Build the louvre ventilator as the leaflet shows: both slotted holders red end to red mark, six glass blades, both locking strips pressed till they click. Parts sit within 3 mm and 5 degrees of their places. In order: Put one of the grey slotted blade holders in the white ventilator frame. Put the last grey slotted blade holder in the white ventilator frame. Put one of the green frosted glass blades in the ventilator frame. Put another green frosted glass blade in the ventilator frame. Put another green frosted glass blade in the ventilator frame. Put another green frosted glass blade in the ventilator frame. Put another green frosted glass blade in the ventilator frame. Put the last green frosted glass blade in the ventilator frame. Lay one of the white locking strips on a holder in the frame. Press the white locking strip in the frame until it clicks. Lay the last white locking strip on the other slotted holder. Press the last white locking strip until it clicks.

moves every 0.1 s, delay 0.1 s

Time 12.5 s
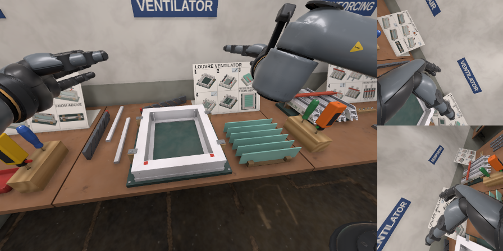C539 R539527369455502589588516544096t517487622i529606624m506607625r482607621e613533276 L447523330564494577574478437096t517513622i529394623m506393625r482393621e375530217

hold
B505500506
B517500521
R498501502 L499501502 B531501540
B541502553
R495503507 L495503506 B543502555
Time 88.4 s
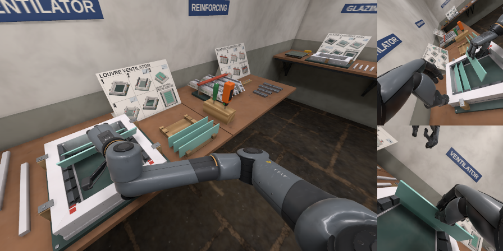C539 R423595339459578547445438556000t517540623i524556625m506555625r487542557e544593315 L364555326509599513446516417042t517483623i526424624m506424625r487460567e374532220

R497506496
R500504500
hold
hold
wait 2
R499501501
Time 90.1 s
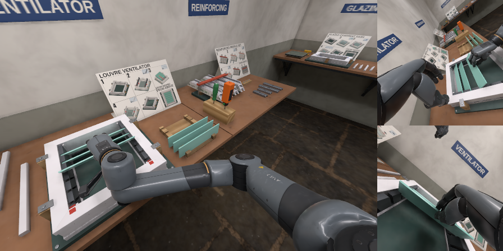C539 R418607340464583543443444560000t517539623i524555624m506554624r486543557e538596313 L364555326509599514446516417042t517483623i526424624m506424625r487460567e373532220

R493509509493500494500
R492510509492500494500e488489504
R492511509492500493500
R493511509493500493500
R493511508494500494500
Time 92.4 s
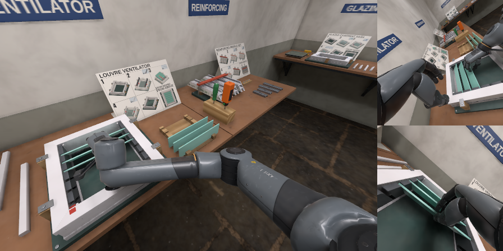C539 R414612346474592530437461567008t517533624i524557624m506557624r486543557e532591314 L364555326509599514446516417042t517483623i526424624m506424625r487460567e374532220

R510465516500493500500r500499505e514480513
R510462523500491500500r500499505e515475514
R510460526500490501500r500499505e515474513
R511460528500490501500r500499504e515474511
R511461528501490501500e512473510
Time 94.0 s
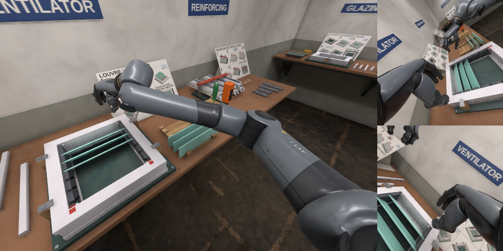C540 R424575369465591521421459545035t517521623i526572624m506572624r487540566e544566322 L364555326509599513446516417042t517483623i526424624m506424625r487460567e374532219

R503496495 L503496495 B457501464
B455502463
B462501469
B477501482
R496504504 L496504504
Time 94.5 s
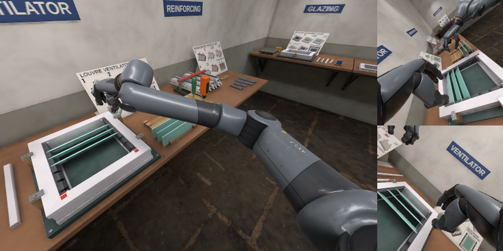C539 R424573370465591522421459545035t517521623i526572624m506572624r487540566e543566325 L364554327509599514446516418042t517483623i526424624m506424625r487460567e373532222

hold
hold
hold
hold
R505502502500501499500 L501499499
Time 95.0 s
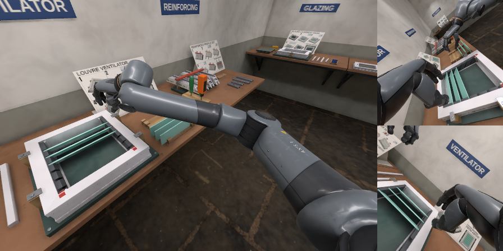C539 R424574369465591521421459545035t517521623i526572624m506572624r487540566e543566324 L364555326509599513446516417042t517483623i526424624m506424625r487460567e374532220

R509507509499501498500
R516512516497502497500
R525516521496503495500
R532520525495504494500
R535522529495504493500
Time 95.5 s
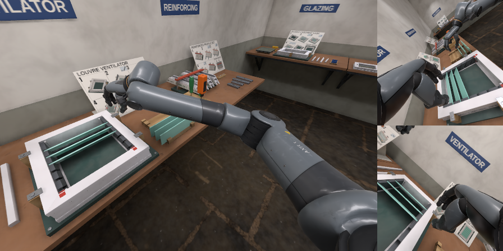C539 R433580376471594518420466550035t517521623i526572624m506572624r487540566e548567325 L364555326509599514446516417042t517483623i526424624m506424625r487460567e374532220

R535523530495505493500
R535523530495505492500
R535523530495504492500
R536523530495505493500
R536522530495505493500
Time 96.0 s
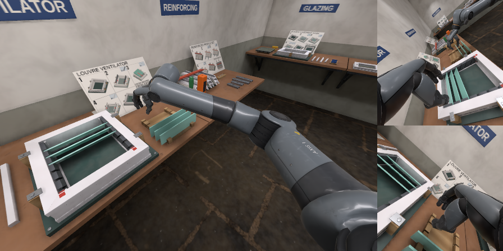C539 R454593392486598510421483559035t517521623i526572624m506572624r487540566e553567325 L364555326509599514446516417042t517483623i526424624m506424625r487460567e374532220

R535520530495504493500e500494501
R532518528496504493500
R528516524496504494500
R521514518497503495500
R514512512498502497500
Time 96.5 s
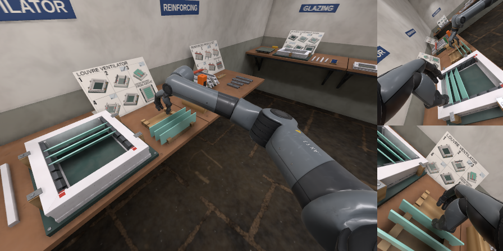C539 R472604406498600501425497566035t517521623i526572624m506572624r487540566e551565325 L364555326509599514446516417042t517483623i526424624m506424625r487460567e373532220

R507510505
R502507501
R500503500
R500501500
hold
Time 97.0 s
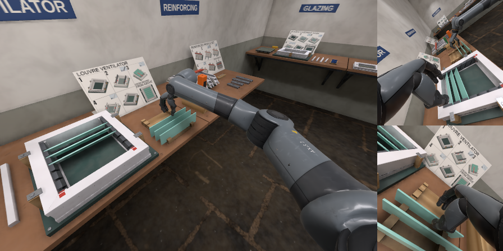C539 R475608408500600500426500567035t517521623i526572624m506572624r487540566e551566325 L364555326509599514446516417042t517483623i526424624m506424625r487460567e373532220

hold
hold
R500505500500501500500t500505500i500495500m500495500
R499510500t500510500i499490500m500490500
R499515500t500503500i500499500m500499500
R500516501500501500500t501512497i500495498m500495498r500500498
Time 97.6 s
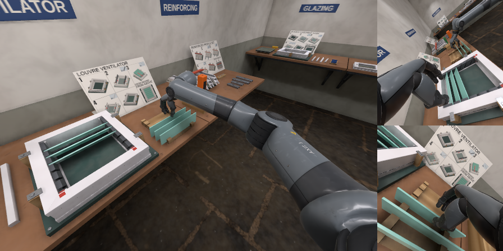C539 R474612408500600500426500568021t517528623i525566625m506566624r487540566e550568325 L364555326509599514446516417042t517483623i526424624m506424625r487460567e373532220

R500515501t500501500i500497500m500497500r500500501
R500512500500501500500t499501501i500497501m500497501r500500501
R500507500t499499501i500499501m500498501r500500501
Rt499502500i500497500m500498500
Rt501510497i500494498m500495498r500500499
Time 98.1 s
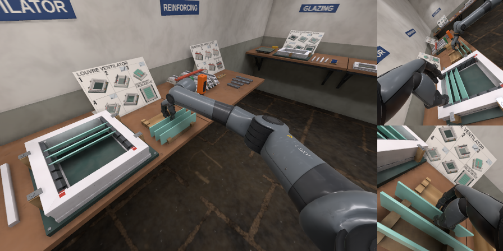C539 R474617408500600500427500569016t517531623i525563625m506563624r487540567e550570324 L364555326509599514446516417042t517483623i526424624m506424625r487460567e373532220

Rt500500501i500498500m500499500r500499500
Rt500502500i500499500m500499500r500500499
Rt500496501i500501501m500500501r500500501
Rt500503501i500496501m500496501
Rt500503501
Ri499494500m500495500
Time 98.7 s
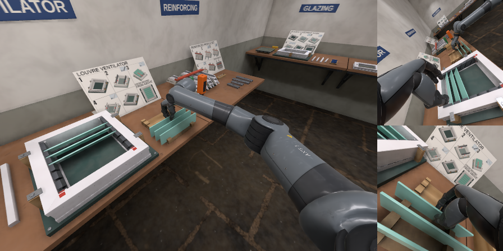C539 R474617408500600500427500569009t517534624i525559625m506559625r487540567e550570324 L364555326509599514446516417042t517483623i526424624m506424625r487460567e373532220

Rt500506500i499493500m500494500
Rt500506500m500495500
R500496500t500506498i500495498m500498499r500500499
R500491499t502517493i499490495m500493495r500500497
R499480498t504528486i499485492m500488492
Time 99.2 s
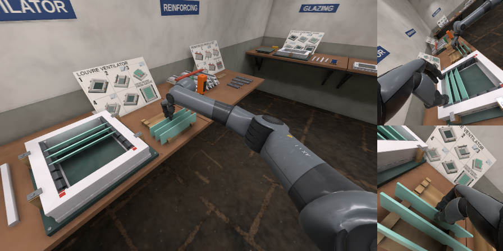C539 R474616408500600500427500569001t517537625i524555626m506555625r487540567e550569324 L364555326509599513446516417042t517483623i526424624m506424625r487460567e374532220

R498470497t505531485i499483492m500486492r500500497
R495462493501500500500r500500497e504481503
R491460488501500501500r500500497
R485463482502500502500r500500497
R480469476503499504500i499482492r500500497
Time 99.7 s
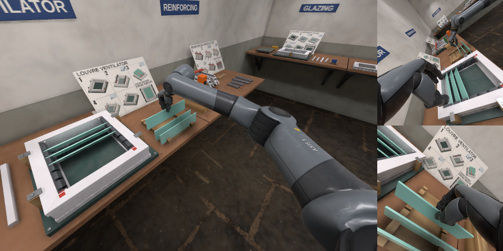C539 R471599405499600501427498569000t517539623i524555625m506554624r487540562e552562325 L364555326509599513446516417042t517483623i526424624m506424625r487460567e373532220

R475479470505499506500
R472488465506499507500r500501497
R469495462507499508500
R467499461508498508500
R466501460508498509500r500501499
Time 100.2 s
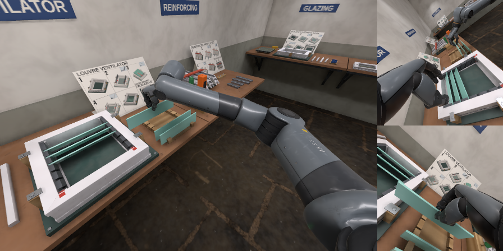C539 R455591388487598513428481566000t517539623i524554625m506554624r487541558e557567324 L364555326509599513446516417042t517483623i526424624m506424625r487460567e373532220

R466501460507498509500
R466501459507498509500
R466500459508499509500e488519496
R467501460508499509500
R467500461508498509500
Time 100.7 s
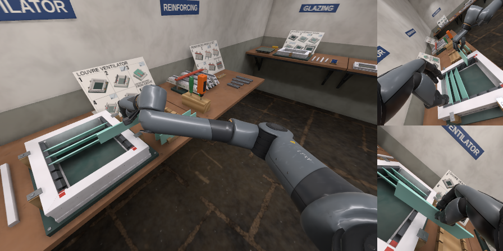C539 R437591368472593526430462561000t517539623i524554625m506554624r487542557e553576322 L364555326509599513446516417042t517483623i526424624m506424625r487460567e373532220

R467501460508498508500
R467501460508499508500
R468503463508499508500
R472504467507499508500e478518489
R479506474505499506500e484514490
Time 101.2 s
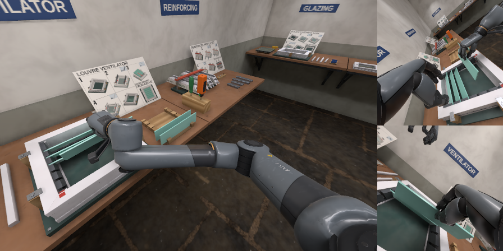C539 R416592346457581539437442551000t517539623i524554625m506554624r487542557e539590316 L364555326509599513446516417042t517483623i526424624m506424625r487460567e374532220

R485507482504499504500e489512491
R492507491502499503500e494508494
R498507496e499505497
Re501502499
hold
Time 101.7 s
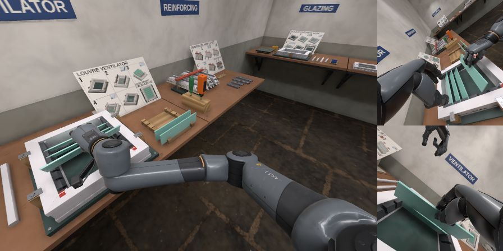C539 R410595340452577542439436547000t517539623i524554625m506554624r487542557e536594314 L364555326509599513446516417042t517483623i526424624m506424625r487460567e374532220

hold
hold
R500499500
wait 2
R500502501500501500500
R498505502500502500500
R497508502499503500500
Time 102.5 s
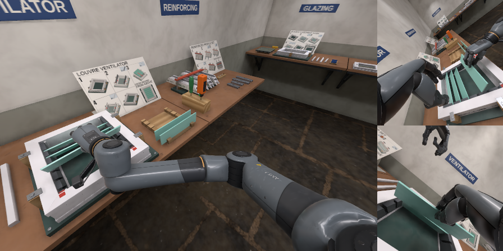C539 R410597340452577543440436548000t517539623i524554625m506554624r487542557e535594313 L364555326509599514446516417042t517483623i526424624m506424625r487460567e373532220

R497509502499504501500
R497510503
R496509503500501500500
R497508503499501499500
R497507502
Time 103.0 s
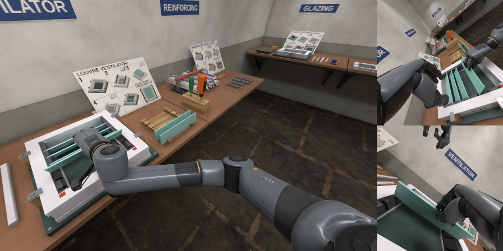C539 R409601342454577544442436551000t517539623i524554625m506554624r487542557e533597311 L364555326509599514446516417042t517483623i526424624m506424625r487460567e374532220

R498508502498500498500
R499509502497500497500
R497509504496500495500e494493503
R494510505495500494500e491489504
R492510506493500493500
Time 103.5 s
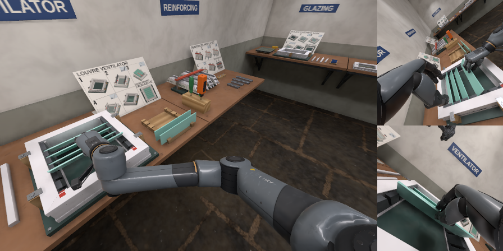C539 R407606343458581540440442555000t517539623i524554625m506554624r487542557e530596311 L364555326509599514446516417042t517483623i526424624m506424625r487460567e373532220

R492510507493500493500
R492510508493500493500
R492511508493500493500
R492511508494500493500
R492511507495500493500
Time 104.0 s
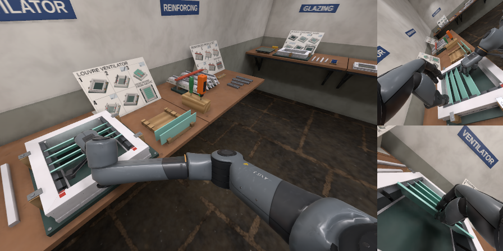C539 R402613348469591529433458561000t517538624i524554625m506554624r487542557e522589312 L364555326509599514446516417042t517483623i526424624m506424625r487460567e373532220

R495509505496500495500
R497506503497500497500
R499504502
Ri499484493m500488494r500501499
hold
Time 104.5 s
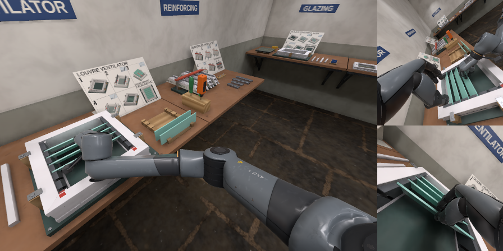C539 R400615350474593525431464563000t517536624i524553625m506554623r487542557e518587311 L364555326509599514446516417042t517483623i526424624m506424625r487460567e373532220

hold
R500500500500500500500
hold
hold
hold
R500499500500500500500t506533484m500489495
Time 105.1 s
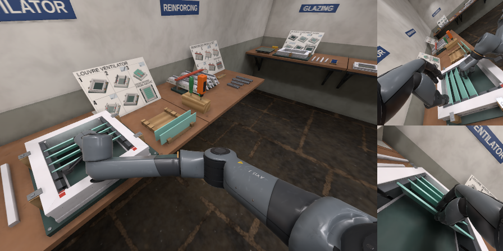C539 R400615350473593526431463562000t517537624i524553625m506554623r486543556e519587311 L364555326509599514446516417042t517483623i526424624m506424625r487460567e373532220

hold
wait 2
R500502500t504524490i499489495m500492496
R500503500t501507498i500497499m500498499
R501503500t500499500i500501500m500501500
R501502500500500500500t500499500i500501500m500501500
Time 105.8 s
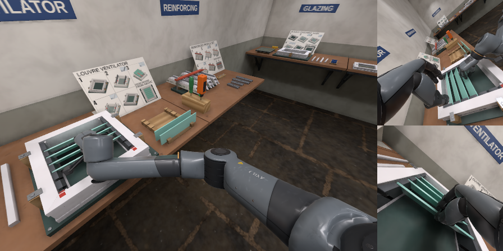C539 R400616350473593526431462562002t517535624i524554625m506554624r486543556e519588311 L364555326509599514446516418042t517483623i526424624m506424625r487460567e373532220

R502498499t500499500i500502500m500502500
R505494498t500498500i500502500m500503500
R510488499t500495499i501508500m500507500r500499502
R517483502t500489499i501512500m500512501r500498506
R525480510499500499500t500487499i501514500m500515501r500498507
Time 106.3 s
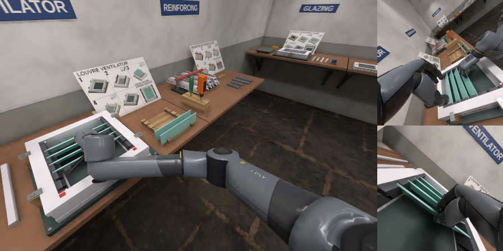C539 R403612349472592527431462562012t517531624i525560625m506560624r486542557e524588313 L364555326509599514446516417042t517483623i526424624m506424625r487460567e374532220

R532481518498500498500t500491500i501510500r500498506
R538483525497500497500r500499505e531490514
R541486529497500496500e533488513
R543490531497500496500e533488511
R543494532496500496500r500500501e532488509
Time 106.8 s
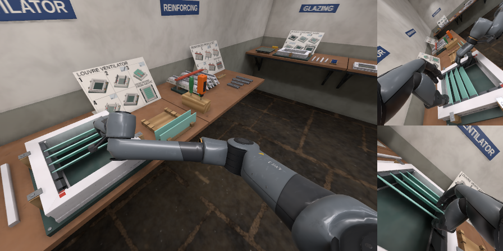C539 R420604359476594523430467563035t517520624i526572625m506573625r487540566e536584319 L364555326509599514446516418042t517483623i526424624m506424625r487460567e374532220

R543497532495500495500
R544498533495500494500
R543499532495500494500
R544499532495501494500
R544499533495501494500
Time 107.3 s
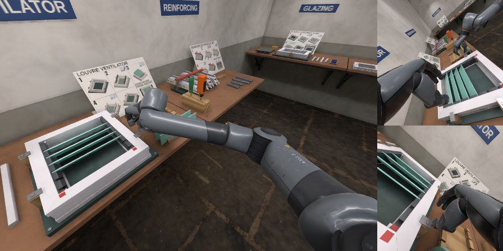C539 R445602376485598515427479565036t517520624i526572625m506573625r487540566e552578322 L364555326509599514446516417042t517483623i526424624m506424625r487460567e373532220

R544500533495500495500
R543500532495500495500
R543500532495500494500
R539503530496500495500
R535506526496500495500
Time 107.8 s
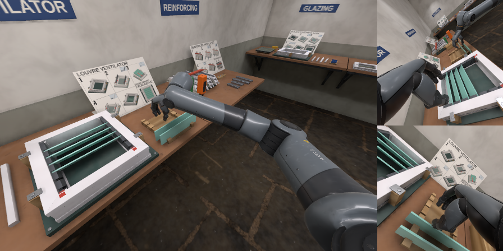C539 R469602393495600505426493567036t517520624i526572625m506573625r487540566e561572323 L364555326509599514446516417042t517483623i526424624m506424625r487460567e373532220

R526510519497500496500
R516511512e501498501
R507510506499501499500e501498500
R502507502e499501500
R500504500e499502500
